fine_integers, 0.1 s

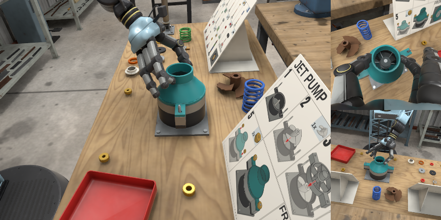R 841 -65 165, 57 -44 -69, -61 -79 0, 70, tips 0 -47 175, 30 106 172, 0 46 178, -30 95 176. Base. Camera 775 -712 536, 2 78 -62, 99 -10 -9
84080,-6538,16498,25379,-8564,10752,7002,0,-4736,17533,3034,10588,17162,0,4596,17784,-3035,9510,17591,0,0,0

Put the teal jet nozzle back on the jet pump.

84070,-6508,16273,25381,-8574,10758,5534,0,-3933,17433,3034,10584,17164,0,3399,17681,-3034,9488,17600,-1,1,1
